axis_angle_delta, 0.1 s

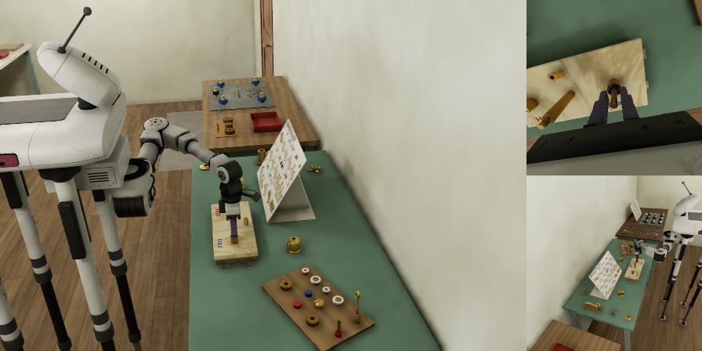R 543 89 100, 0 0 -100, -1 -100 0, 22. Base. Camera 508 -1268 1027, 9 88 -47, 99 -12 -3

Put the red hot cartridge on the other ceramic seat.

position: 0.0 0.0 0.8
base: 0.0 0.0 0.0
